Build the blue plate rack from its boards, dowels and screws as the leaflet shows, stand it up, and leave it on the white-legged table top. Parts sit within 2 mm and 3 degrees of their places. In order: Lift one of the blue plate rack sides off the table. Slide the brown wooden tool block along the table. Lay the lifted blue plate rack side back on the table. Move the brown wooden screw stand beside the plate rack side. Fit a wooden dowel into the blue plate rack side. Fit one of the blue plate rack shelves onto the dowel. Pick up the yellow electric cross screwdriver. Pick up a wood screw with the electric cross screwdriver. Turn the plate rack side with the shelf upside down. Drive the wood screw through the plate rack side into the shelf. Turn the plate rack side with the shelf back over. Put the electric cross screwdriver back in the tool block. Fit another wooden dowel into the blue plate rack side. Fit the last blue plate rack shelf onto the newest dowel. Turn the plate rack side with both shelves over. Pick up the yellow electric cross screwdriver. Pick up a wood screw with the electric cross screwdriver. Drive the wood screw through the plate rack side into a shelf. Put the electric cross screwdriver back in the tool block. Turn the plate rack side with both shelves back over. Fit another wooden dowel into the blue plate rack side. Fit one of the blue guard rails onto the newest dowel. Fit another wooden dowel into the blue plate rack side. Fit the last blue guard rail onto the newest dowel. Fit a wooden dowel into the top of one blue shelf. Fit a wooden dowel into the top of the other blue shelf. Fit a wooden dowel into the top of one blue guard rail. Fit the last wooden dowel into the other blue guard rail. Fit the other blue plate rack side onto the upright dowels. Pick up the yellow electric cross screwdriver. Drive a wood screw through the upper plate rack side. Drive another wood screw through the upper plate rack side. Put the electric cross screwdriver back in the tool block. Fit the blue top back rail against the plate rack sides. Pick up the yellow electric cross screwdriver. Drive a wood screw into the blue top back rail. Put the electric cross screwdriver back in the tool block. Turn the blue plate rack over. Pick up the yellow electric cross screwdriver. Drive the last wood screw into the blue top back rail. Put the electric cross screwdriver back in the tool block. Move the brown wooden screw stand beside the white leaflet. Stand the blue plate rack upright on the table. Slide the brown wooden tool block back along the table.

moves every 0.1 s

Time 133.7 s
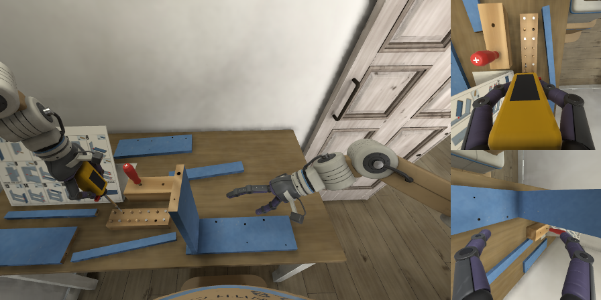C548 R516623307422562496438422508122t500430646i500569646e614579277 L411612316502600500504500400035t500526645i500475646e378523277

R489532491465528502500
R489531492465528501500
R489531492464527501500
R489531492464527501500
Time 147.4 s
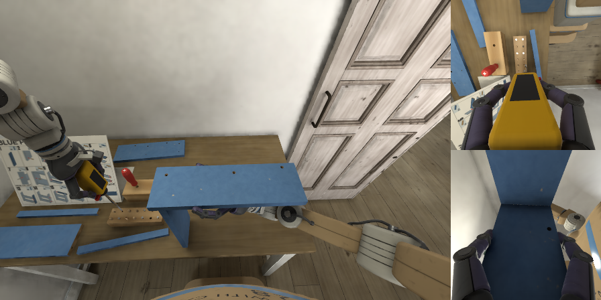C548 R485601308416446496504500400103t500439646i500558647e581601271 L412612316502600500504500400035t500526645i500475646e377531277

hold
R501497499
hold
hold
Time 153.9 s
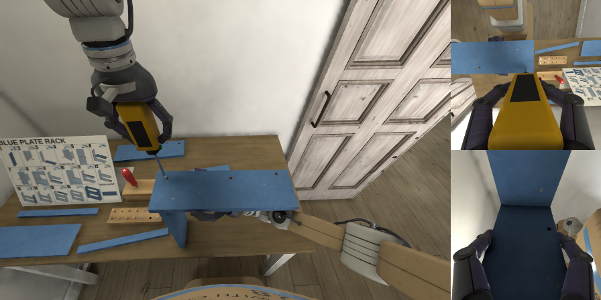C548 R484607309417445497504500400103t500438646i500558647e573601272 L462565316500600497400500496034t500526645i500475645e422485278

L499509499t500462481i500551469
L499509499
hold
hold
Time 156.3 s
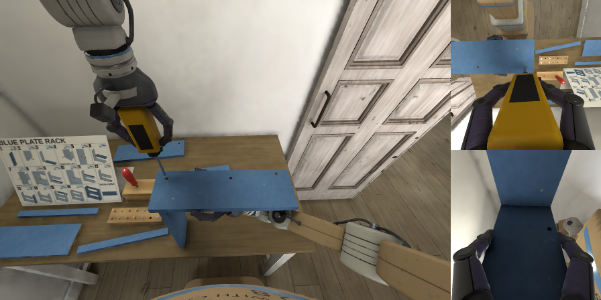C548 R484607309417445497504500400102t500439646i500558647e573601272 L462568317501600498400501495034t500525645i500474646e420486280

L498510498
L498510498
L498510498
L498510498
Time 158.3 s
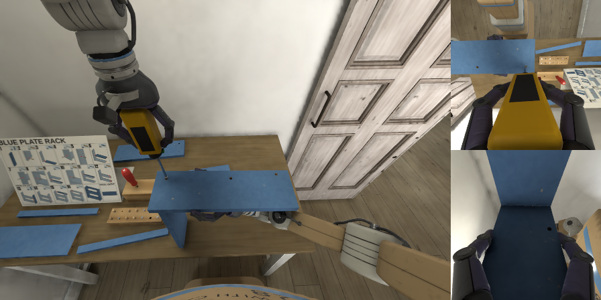C548 R484607309417445497504500400102t500439646i500558646e573601272 L462569316501600498400501495035t500525645i500474646e421487280

hold
hold
hold
hold
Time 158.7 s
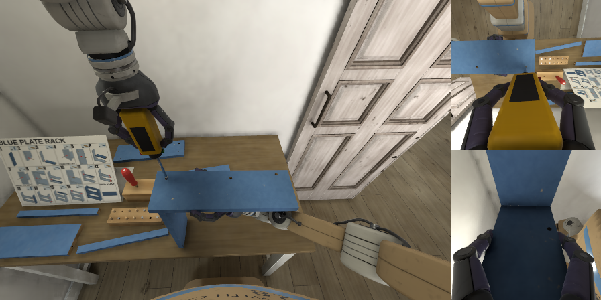C548 R484607309417445497504500400102t500439646i500558646e574601272 L462569316501600498400501495035t500525645i500474646e421487280

hold
L498507498
L497510498
L496510498
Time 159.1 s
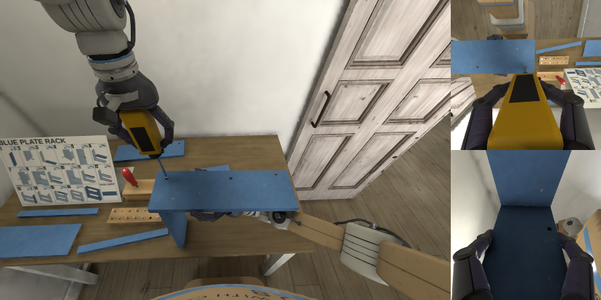C548 R484607309417445497503500400102t500439646i500558647e573601272 L462569317501600498400501495034t500525645i500474645e420487280

L497511498
R499497499500500500500 L497511498
L497511498
R500497498500501500500 L497512498
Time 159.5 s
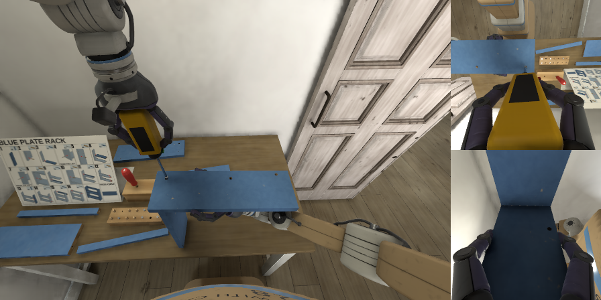C548 R483607309417445497503500400102t500439646i500558646e573601272 L462569317502600498400501495034t500525645i500474645e419487280

hold
R500497498501501500500 L498512498
hold
R500497498500501500500 L497512498
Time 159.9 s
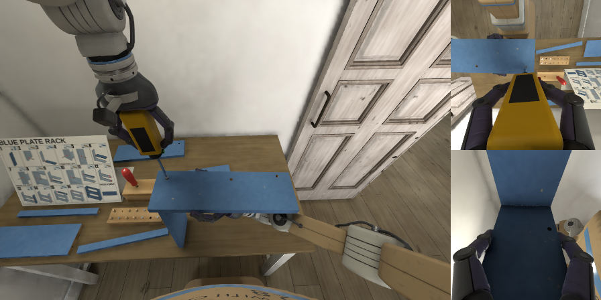C548 R484607309417445499501500400102t500439646i500558646e574602271 L462570317502600498400502495035t500525645i500474645e419487281

L497512498
L497512498
L497512498
L497513498
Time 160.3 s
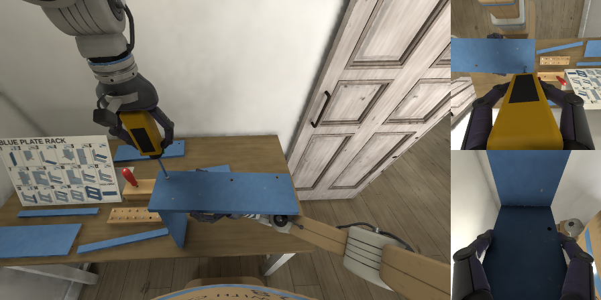C548 R484607309417445500500500400102t500439646i500558646e575602271 L462570317502600498400502495035t500525645i500474645e419487281

hold
hold
L497513498
L497513498
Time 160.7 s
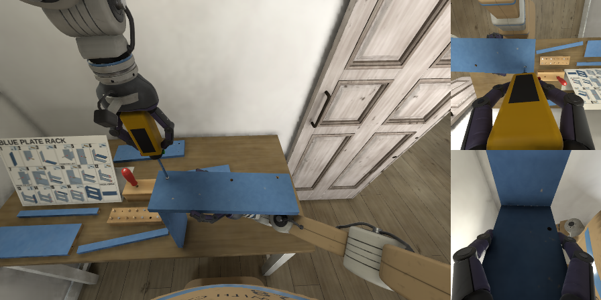C548 R484607309417445500500500400102t500439646i500558646e574602271 L462570317502600498400502495035t500525645i500474645e419488281

L497513498
L497513498
L497513498
L497514498
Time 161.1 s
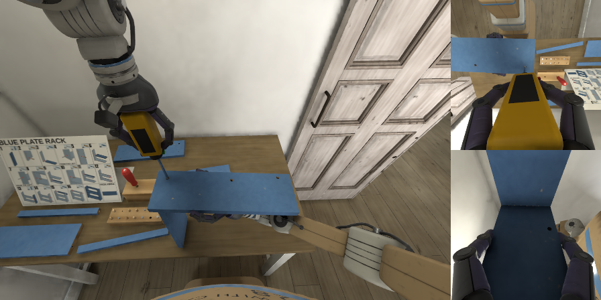C548 R484607309417445500500500400102t500439646i500559646e575602271 L462571317502600498400502494035t500525645i500474645e419488281

hold
R499497499
L497514498
hold
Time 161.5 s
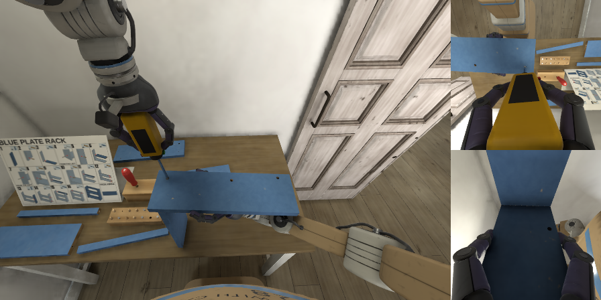C548 R484607309417445500500500400102t500439646i500559646e574602271 L462571317502600498400502494035t500525645i500474645e419488282

L497514498
hold
hold
hold
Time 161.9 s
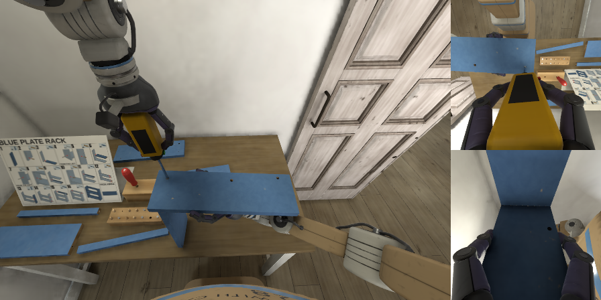C548 R484607309417445500500500400102t500439646i500559646e574602271 L462571317502600498400502494035t500525645i500474645e419488282

hold
hold
hold
hold
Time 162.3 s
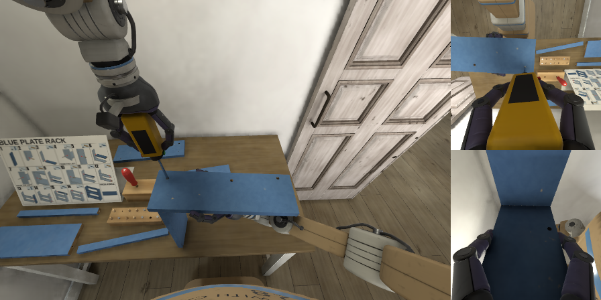C548 R484607309417445501499500400102t500439646i500559646e575603270 L462572317502600498400502494035t500525645i500474645e419488282

hold
hold
hold
hold
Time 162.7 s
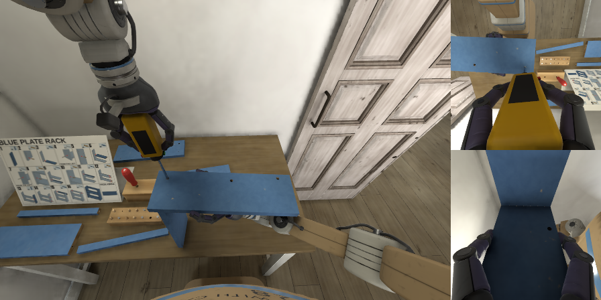C548 R484607309417445501499499400102t500439646i500559646e575603270 L462572317502600498400502494035t500525645i500474645e419488282

hold
hold
L498511497
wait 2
L499505498
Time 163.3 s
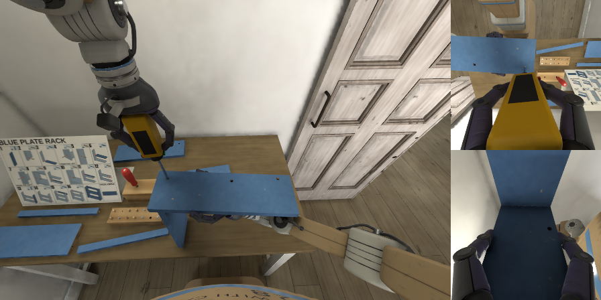C548 R484608309417445501499500400102t500439646i500559646e575603270 L462572317502600498400502494035t500525645i500474645e419488282

L499500497
L500494497e508494496
L501487497
L501478496
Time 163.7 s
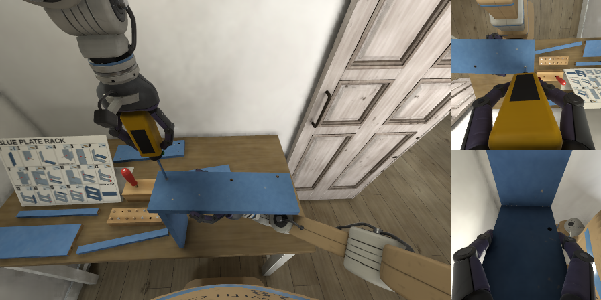C548 R484607308417445500500500400102t500439646i500559646e575602269 L462569316501600497400500495035t500526645i500474646e421486279

R501495497 L499476495
R500489498 L488488489
R500484499 L476503484
R499481499 L469511480
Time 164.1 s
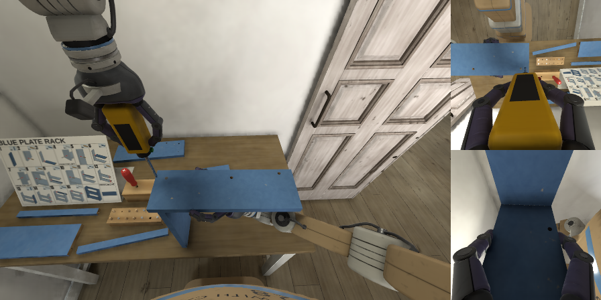C548 R484604308417445499501500400102t500439646i500559646e577602270 L457565313500600498400500496035t500526645i500474646e415484275

R501478500 L471511481
R512468507500501499500 L482505487
R525458515500501499500
R533453520500501499500
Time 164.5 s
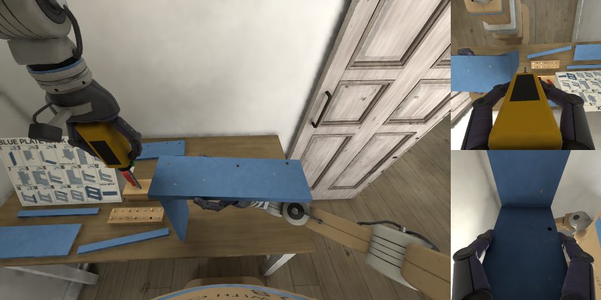C548 R488594311416446500500500400102t500440646i500559646e589600270 L449569308500600498400500496035t500526645i500474646e407485273

R531456519500501498500
R519470511
hold
hold
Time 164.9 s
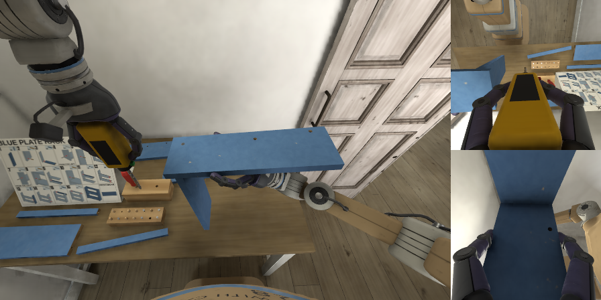C548 R497580317414448501499499400102t500440646i500559646e597596271 L449568308500600498400500496035t500526645i500474646e406485273

R498497498501500501500
hold
hold
hold
